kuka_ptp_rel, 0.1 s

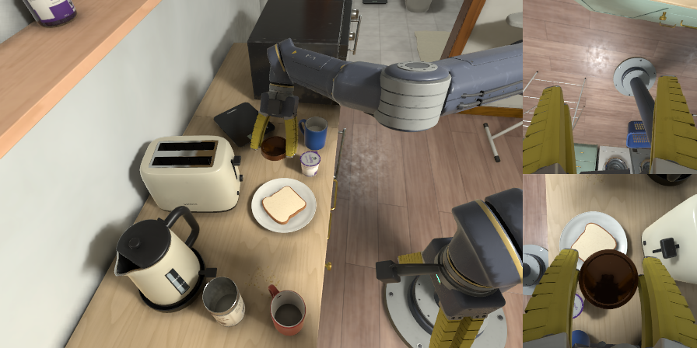R joints 100 -2 104 92 64 120 9, 620 -503 186, 40 35 -85, 66 -75 0, 81. L joints 96 13 -85 86 136 -120 89, 604 -8 252, 0 0 -100, -44 -90 0, 110. Camera 870 12 789, -23 -59 -77, -88 47 -9

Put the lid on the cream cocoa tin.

R: PTP_REL {A1 -0.36, A2 -2.24, A3 -1.04, A4 -0.16, A5 1.23, A6 0.24, A7 2.99}
R: GRIP(71.2)
